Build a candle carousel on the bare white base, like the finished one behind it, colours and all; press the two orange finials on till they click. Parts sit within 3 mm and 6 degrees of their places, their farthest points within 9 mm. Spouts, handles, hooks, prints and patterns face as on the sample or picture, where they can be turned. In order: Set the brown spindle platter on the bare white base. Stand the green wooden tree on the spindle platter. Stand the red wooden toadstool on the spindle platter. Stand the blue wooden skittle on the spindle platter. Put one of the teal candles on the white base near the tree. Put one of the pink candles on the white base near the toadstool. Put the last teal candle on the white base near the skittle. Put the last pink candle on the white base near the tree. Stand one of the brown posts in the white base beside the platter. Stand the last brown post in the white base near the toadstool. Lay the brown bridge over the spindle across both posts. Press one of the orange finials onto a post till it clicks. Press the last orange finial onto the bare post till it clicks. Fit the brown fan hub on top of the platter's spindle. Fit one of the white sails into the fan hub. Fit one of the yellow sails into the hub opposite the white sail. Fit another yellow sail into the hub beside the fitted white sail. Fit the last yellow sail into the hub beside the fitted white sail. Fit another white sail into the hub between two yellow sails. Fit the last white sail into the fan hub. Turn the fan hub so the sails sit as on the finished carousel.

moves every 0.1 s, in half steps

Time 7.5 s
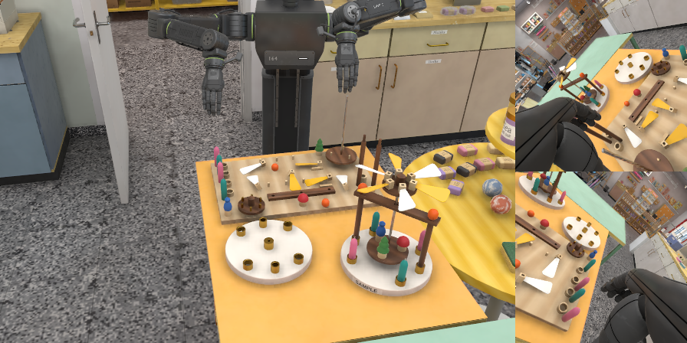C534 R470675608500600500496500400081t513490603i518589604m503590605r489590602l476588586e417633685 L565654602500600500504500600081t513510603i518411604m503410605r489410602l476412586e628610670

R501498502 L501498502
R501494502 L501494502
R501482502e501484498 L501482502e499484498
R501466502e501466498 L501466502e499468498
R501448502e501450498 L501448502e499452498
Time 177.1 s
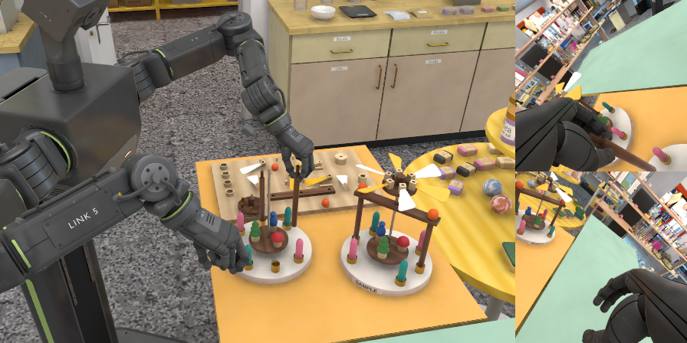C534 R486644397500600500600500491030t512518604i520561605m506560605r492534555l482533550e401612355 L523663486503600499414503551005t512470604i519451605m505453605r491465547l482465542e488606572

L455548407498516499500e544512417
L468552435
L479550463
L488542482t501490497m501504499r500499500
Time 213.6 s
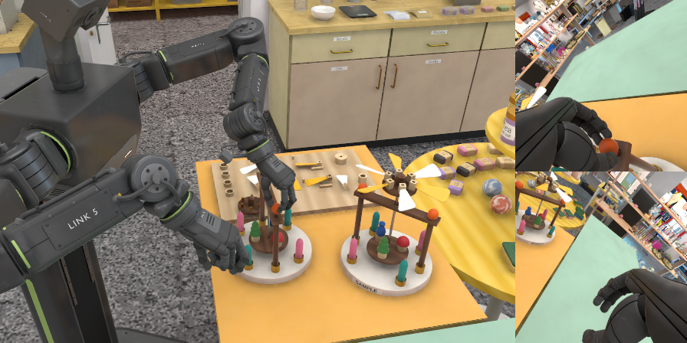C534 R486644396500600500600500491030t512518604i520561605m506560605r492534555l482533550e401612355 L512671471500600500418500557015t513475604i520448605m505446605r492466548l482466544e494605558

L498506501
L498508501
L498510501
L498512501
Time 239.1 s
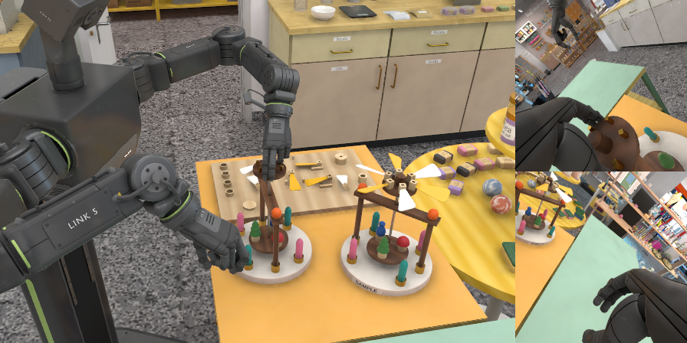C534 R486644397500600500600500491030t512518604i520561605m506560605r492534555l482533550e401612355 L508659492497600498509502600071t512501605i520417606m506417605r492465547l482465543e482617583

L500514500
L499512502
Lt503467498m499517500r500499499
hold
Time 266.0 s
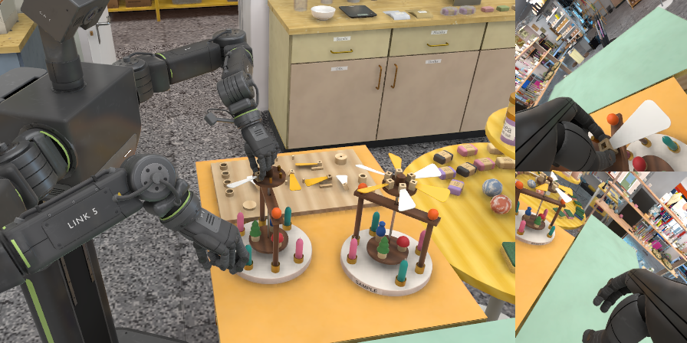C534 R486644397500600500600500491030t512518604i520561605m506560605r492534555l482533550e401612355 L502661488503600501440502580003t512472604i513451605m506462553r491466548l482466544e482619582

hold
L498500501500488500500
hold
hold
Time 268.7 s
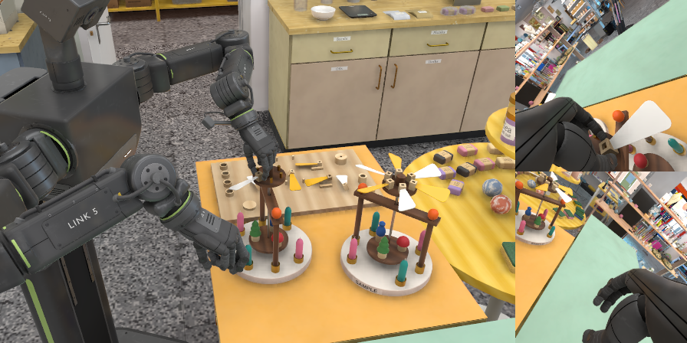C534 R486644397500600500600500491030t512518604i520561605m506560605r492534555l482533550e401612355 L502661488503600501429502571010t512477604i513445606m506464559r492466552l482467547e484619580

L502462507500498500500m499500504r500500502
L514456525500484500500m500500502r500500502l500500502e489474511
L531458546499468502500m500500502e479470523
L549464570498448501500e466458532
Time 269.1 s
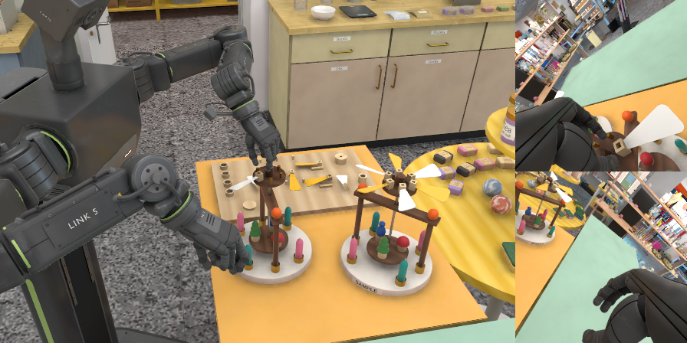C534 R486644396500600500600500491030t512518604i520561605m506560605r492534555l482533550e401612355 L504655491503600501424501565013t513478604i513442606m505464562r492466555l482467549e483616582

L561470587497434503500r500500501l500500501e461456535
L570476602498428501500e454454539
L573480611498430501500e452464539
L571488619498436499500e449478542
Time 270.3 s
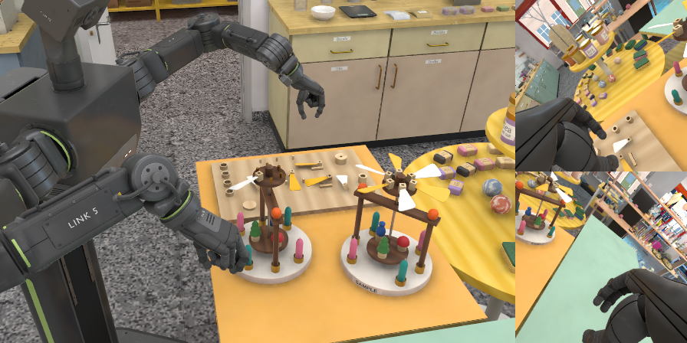C534 R486644397500600500600500491030t512518604i520561605m506560605r492534555l482533550e401612355 L538651546501600497404500472013t513478604i513442606m505464562r492466556l482467550e464613598

L559540626498438499500e502504499
L547566615499434498500
L538586604501430496500
L526608588501430496500
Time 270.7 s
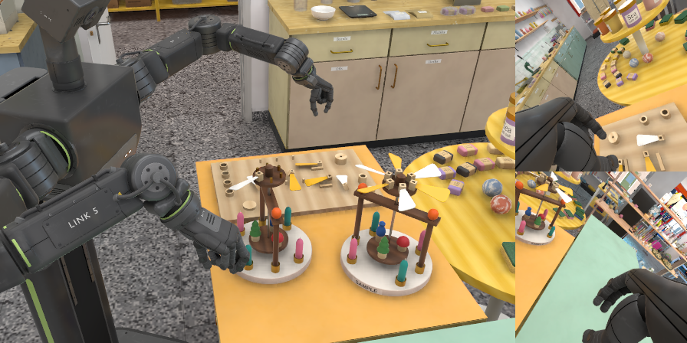C534 R486644397500600500600500491030t512518604i520561605m506560605r492534555l482533550e401612355 L547660565502600496419499441013t513478604i513442606m505464562r492466556l482467550e465615598

L517620575501432496500
L511630567501434498500
L508632562501436498500
L506632562501436498500e548524461
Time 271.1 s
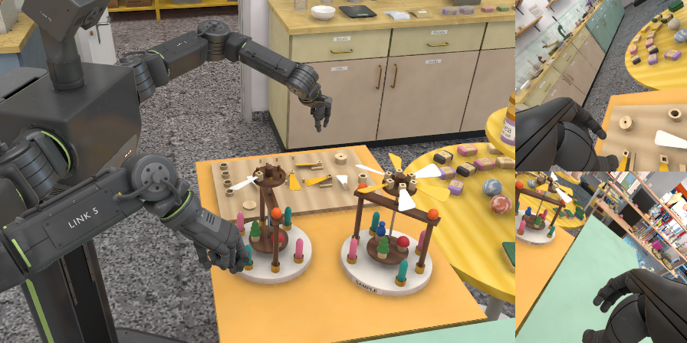C534 R486644397500600500600500491030t512518604i520561605m506560605r492534555l482533550e401612355 L550680576504600497447499415013t513479604i513442606m505464562r492466556l482467550e470618594

L506632562499436496500
L506630560499438496500
L507626556499442496500
L504608545501454498500
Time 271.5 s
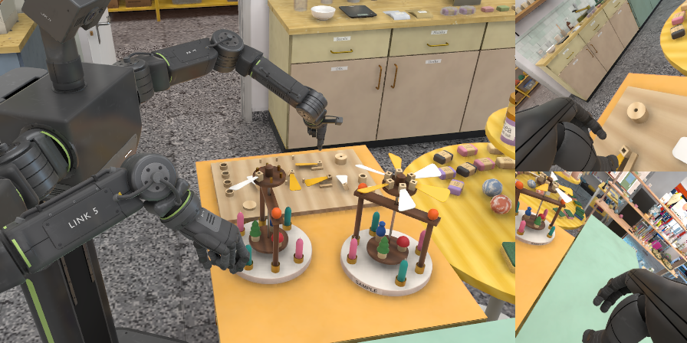C534 R486644397500600500600500491030t512518604i520561605m506560605r492534555l482533550e401612355 L551701586506600498479499402013t513479604i513442606m505464562r492466556l482467550e478624587

L502586530501468498500
L498552514
L496526505501492498500
hold
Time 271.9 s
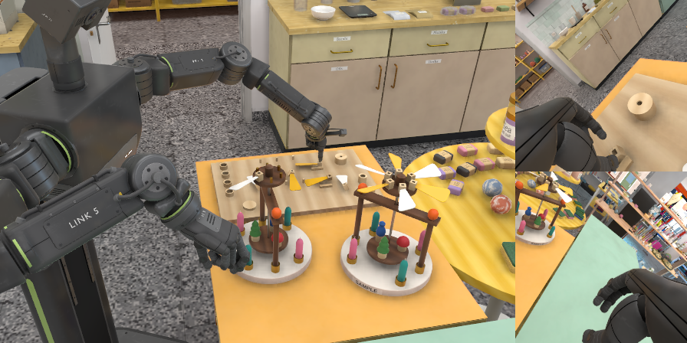C534 R486644397500600500600500491030t512518604i520561605m506560605r492534555l482533550e401612355 L552712590507600499493499400013t513479604i513442606m505464562r492466556l482467550e482630582

hold
hold
hold
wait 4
L499510498
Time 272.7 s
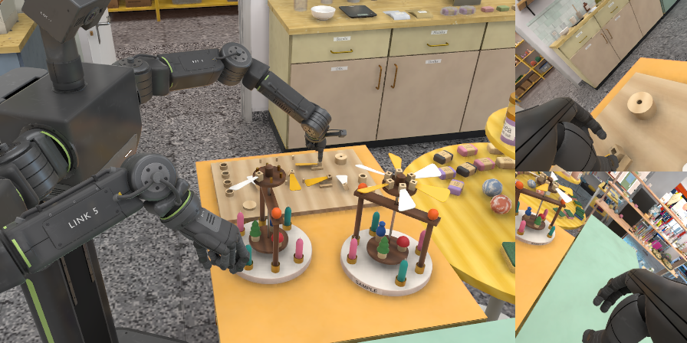C534 R486644397500600500600500491030t512518604i520561605m506560605r492534555l482533550e401612355 L552713590507600499493499400013t513479604i513442606m505464562r492466556l482467550e482630582

L497522497
L496526493501498502500
L496520491
L497512487
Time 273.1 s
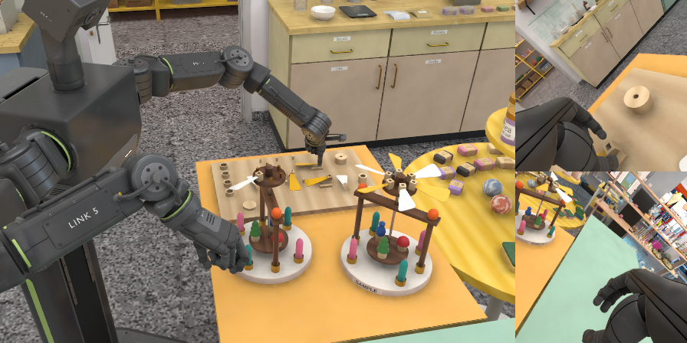C534 R486644397500600500600500491030t512518604i520561605m506560605r492534555l482533550e401612355 L552716589507600499494500400013t513479604i513442606m505464562r492466556l482467550e484632580

L497508489500500500500
L496508491
L498506493
L497504495
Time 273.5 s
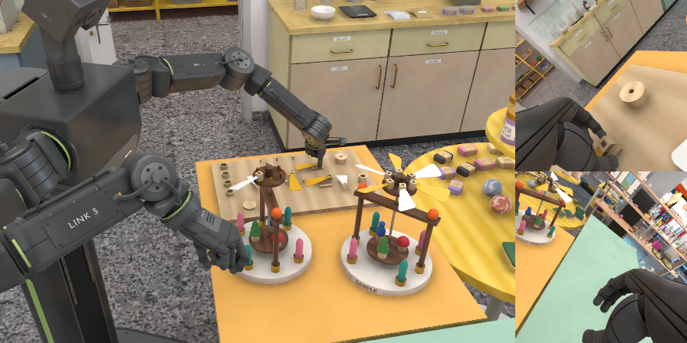C534 R486644397500600500600500491030t512518604i520561605m506560605r492534555l482533550e401612355 L551718587506600499494500400013t513479604i513442606m505464562r492466556l482467550e484633579

hold
hold
Li500502499
hold
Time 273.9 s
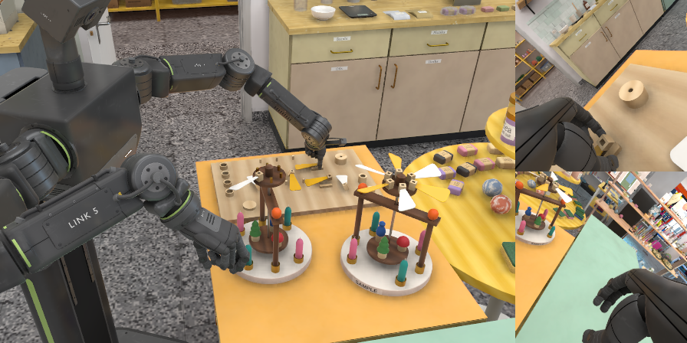C534 R486644397500600500600500491030t512518604i520561605m506560605r492534555l482533550e401612355 L551718587507600499494500400013t513479604i513441606m505464563r492466556l482467550e484633579

hold
Li500503499
Lt500496500i499500500
L498500499i500499500
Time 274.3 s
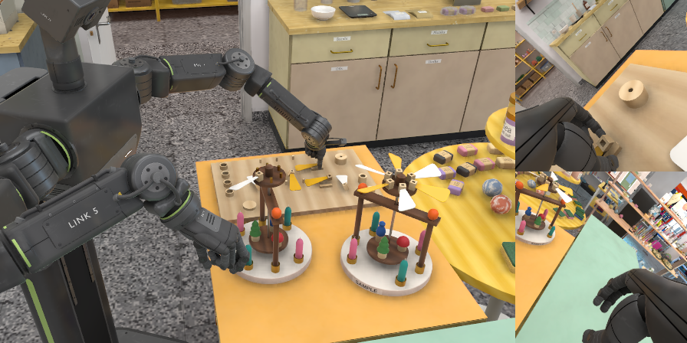C534 R486644397500600500600500491030t512518604i520561605m506560605r492534555l482533550e401612355 L551718587507600499494500400013t513478604i512441605m505464563r492466556l482467550e484633579

L498502499
Lt500497500
L498502499t500497500i500499500
L498502499t500497500
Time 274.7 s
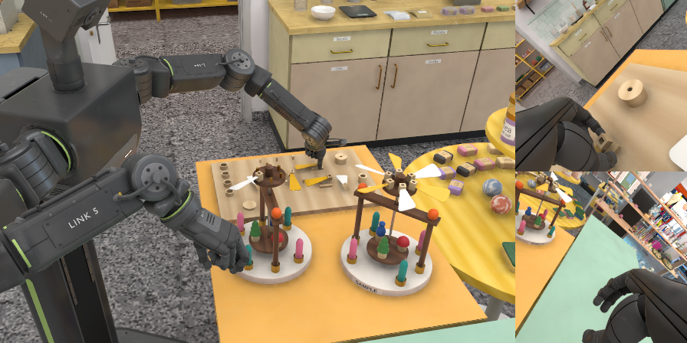C534 R486644397500600500600500491030t512518604i520561605m506560605r492534555l482533550e401612355 L551719587506600499494500400009t513474604i513439605m505464563r492466556l482467550e484634578

Lt500497500
Lt500497500
Lt500497500
Lt500497500
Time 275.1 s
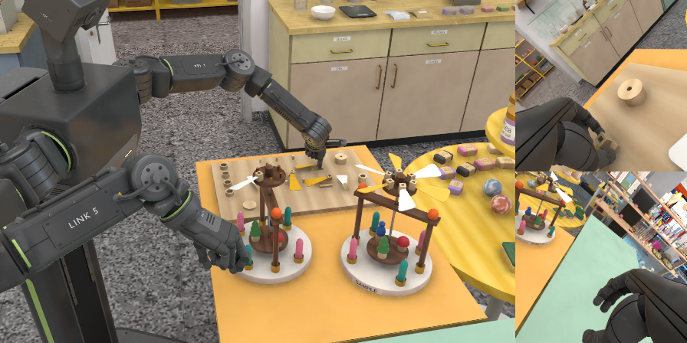C534 R486644397500600500600500491030t512518604i520561605m506560605r492534555l482533550e401612355 L551719587507600499494500400006t513470604i512438605m505464563r492466556l482467550e484634578

Lt499497500
Lt499497500
Lt500496500
Lt500496500
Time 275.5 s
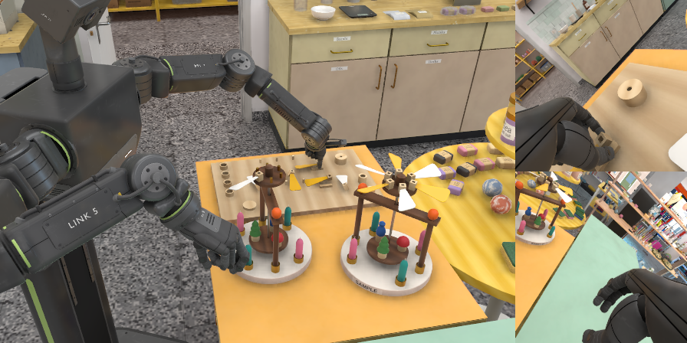C534 R486644397500600500600500491030t512518604i520561605m506560605r492534555l482533550e401612355 L551719587507600499494500400004t513468605i512438605m505464563r492466556l482467550e484634578

Lt500496500
Lt500498499i500503500
Lt501492497i501508499m500500498r500500499l500500499
Lt502486494i502514497m500500497r500500497l501500498
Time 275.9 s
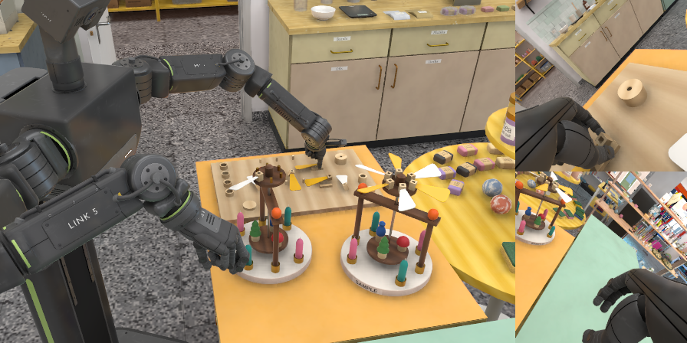C534 R486644397500600500600500491030t512518604i520561605m506560605r492534555l482533550e401612355 L551719587507600499494500400003t513467605i513440605m505464562r492466555l482467550e484634578

Lt502483493i502517496
Lm500500497l501500498
Lt501482492i502516496m500500497r500500498l501500498
Lt501481492r500500498
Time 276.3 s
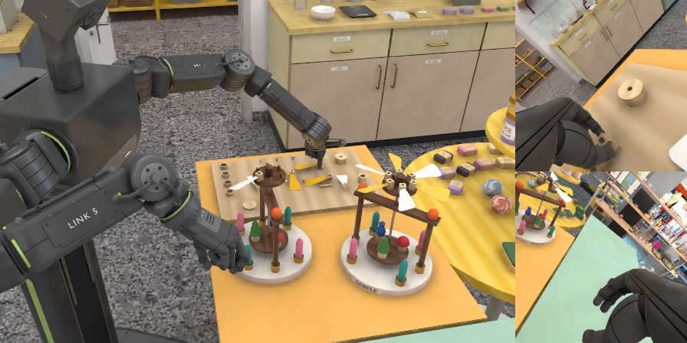C534 R486644397500600500600500491030t512518604i520561605m506560605r492534555l482533550e401612355 L551719587507600499494500400002t513467605i512441605m505464557r492467552l483467547e484634578

Lm500500497r500500498l500500498
Lr500500498l500500498
L498484501m500500497r500500498l500500498
L498466499500502500500r500500498
L492450490500510500500t501483493m500499498r500499498l500499499
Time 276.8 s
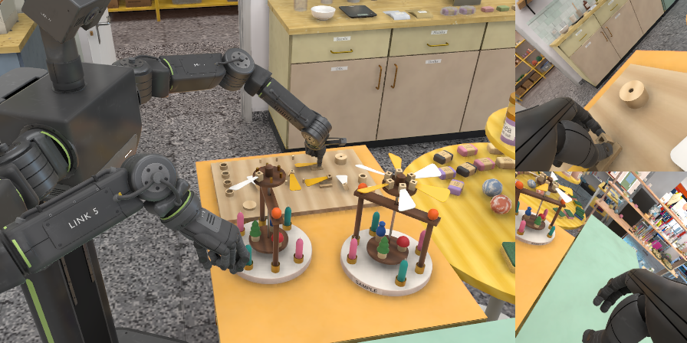C534 R486644397500600500600500491030t512518604i520561605m506560605r492534555l482533550e401612355 L551717587507600499494500400000t513463604i513442605m505464554r492467550l482467545e484633579

L487440474500520500500t502486494i503517495l500499499
L478434451500538500500
L470432429500556500500m500499499r500499499l500499499
L463432415500568500500e455460550
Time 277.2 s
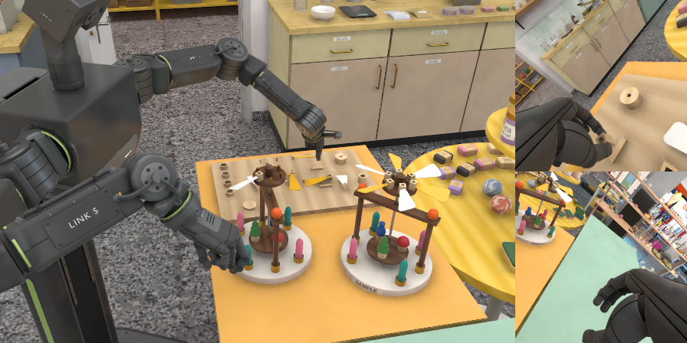C534 R486644397500600500600500491030t512518604i520561605m506560605r492534555l482533550e401612355 L549707581506600499476500403000t512463603i514442605m505463553r492466548l482466544e479627586

L459434408500576500500e454466546
L456432403500578500500
L455430399500580500500t503486494i501516495r499499499l500499499
L454426396501578498500
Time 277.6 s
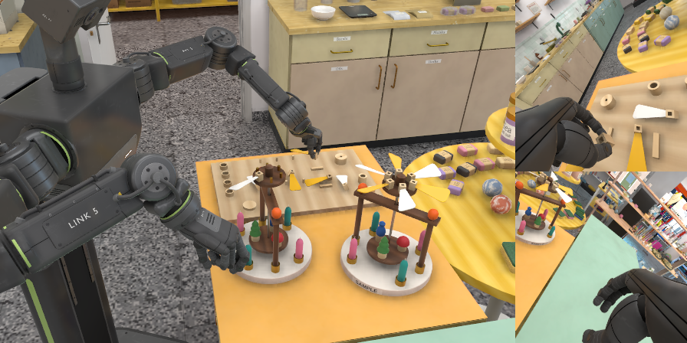C534 R486644397500600500600500491030t512518604i520561605m506560605r492534555l482533550e401612355 L542696566505600497439501421000t512463603i514442605m505462553r492465548l482465543e471622593

L454426394501578498500
L454426394501578498500
L454426394500580500500
L456428397500580500500
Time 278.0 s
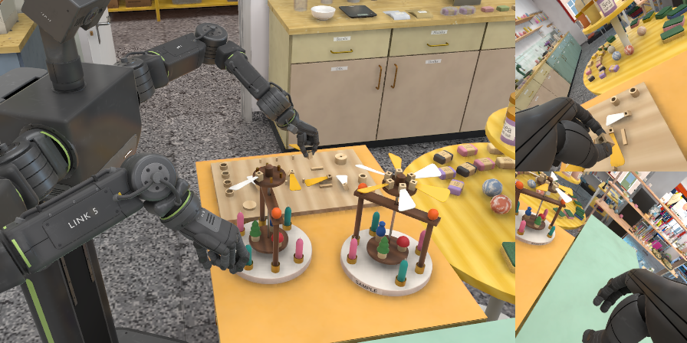C534 R486644397500600500600500491030t512518604i520561605m506560605r492534555l482533550e401612355 L535685549505600495411502454000t512463604i513442605m505462553r491464547l482465542e466621597

L455428399500580500500e486480506
L456428397500580500500t504486494r500499500e495482503
L454426396500580500500e501478498
L454426394500578500500
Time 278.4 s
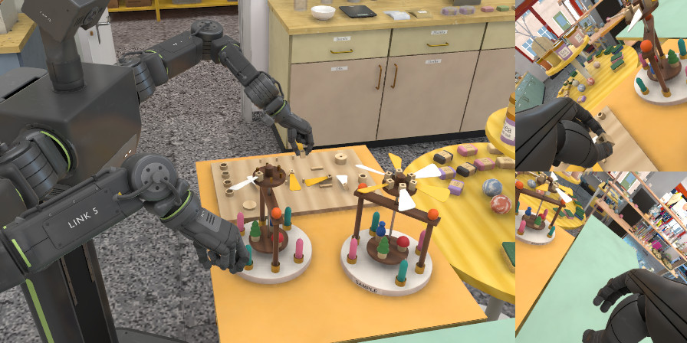C534 R486644397500600500600500491030t512518604i520561605m506560605r492534555l482533550e401612355 L528673532502600494400502496000t513463604i513442605m505462553r491464547l482465542e464618598

L454424394498578499500
L456426395498580499500
L458428397498580499500
L457430399498580499500
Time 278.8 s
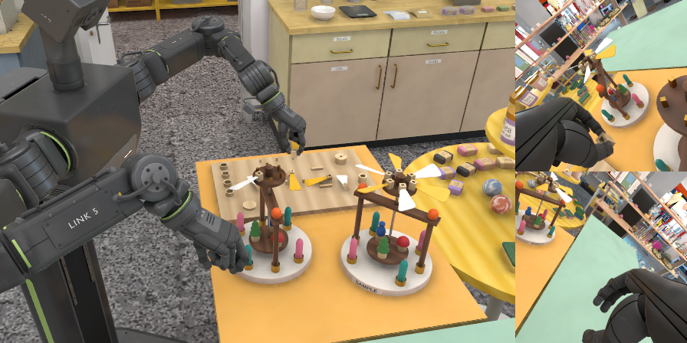C534 R486644397500600500600500491030t512518604i520561605m506560605r492534555l482533550e402612355 L522662515500600494408502539000t514464604i513442605m505462553r491464547l482465542e467614596

L458432403498580499500
L463444415498574499500e534466468
L470462428498564499500e531470469
L477490448498544499500
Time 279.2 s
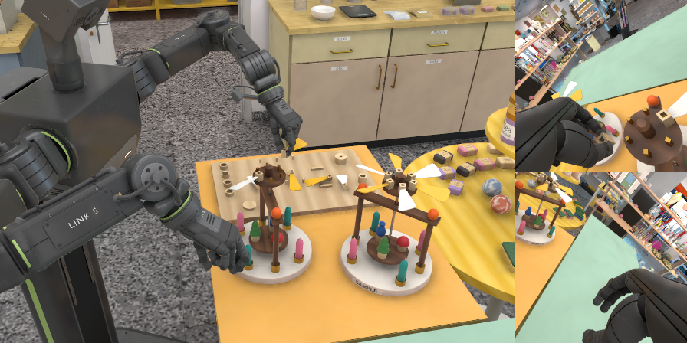C534 R486644397500600500600500491030t512518604i520561605m506560605r492534555l482533550e401612355 L515653501498600495431503572000t514464604i513442605m505462553r491464547l482465542e472609591

L484514467
L490520483
hold
hold
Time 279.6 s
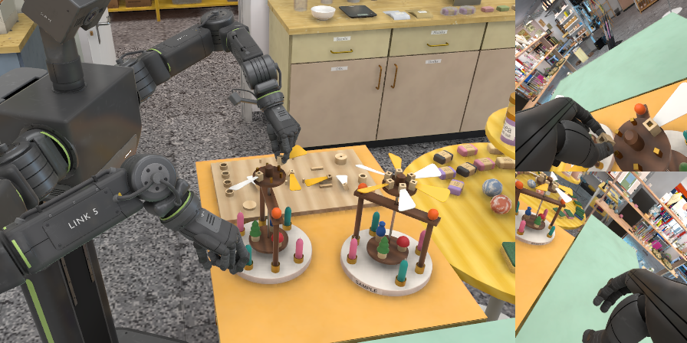C534 R486644397500600500600500491030t512518604i520561605m506560605r492534555l482533550e401612355 L514655497498600494439503579000t514464604i513442605m505462553r491464547l482465542e475608589

hold
hold
L499502502503504503500
L499502504507510506500
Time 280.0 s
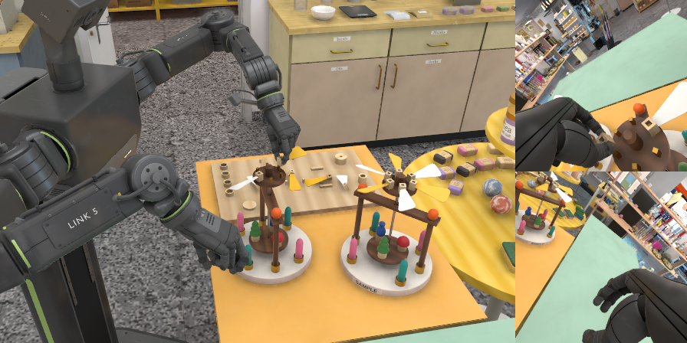C534 R486644397500600500600500491030t512518604i520561605m506560605r492534555l482533550e401612355 L514655497497600495440502580000t514464604i513442605m505462553r491464547l482465542e475608589

L498502506511518511500
L498502508515522514500t502487495
L498502508517522513500
L496502505514518510500
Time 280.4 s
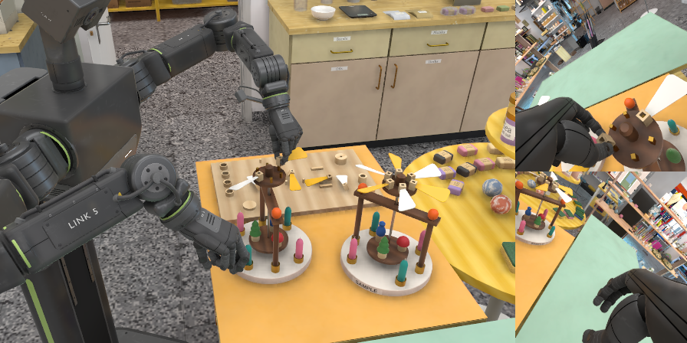C534 R486644397500600500600500491030t512518604i520561605m506560605r492534555l482533550e401612355 L514656498490599504449491586000t514464604i513442605m505462553r491464547l482465542e477607586

L497500503509512506500
hold
hold
hold
hold
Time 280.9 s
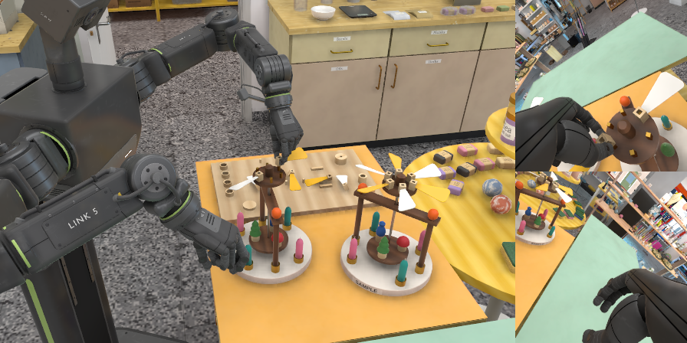C534 R486644397500600500600500491030t512518604i520561605m506560605r492534555l482533550e401612355 L513656499488599507453488587000t514464604i513442605m505462553r491464547l482465542e478607585

hold
hold
L498500501
L497500503
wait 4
L498500501502498499500
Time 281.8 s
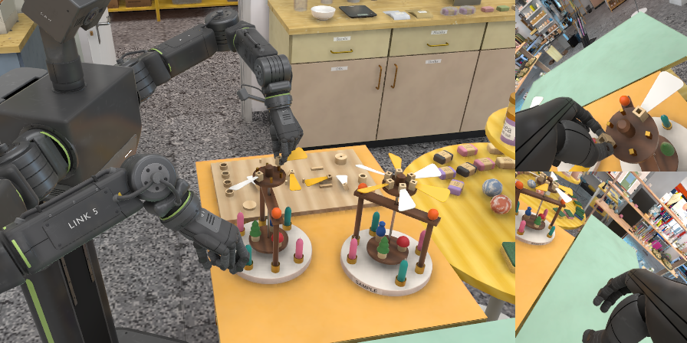C534 R486644397500600500600500491030t512518604i520561605m506560605r492534555l482533550e401612355 L513656499488599507453488587000t514464604i513442605m505462553r491464547l482465542e478607585

L496502499505496497500
L496504499
L498504499
L500504500
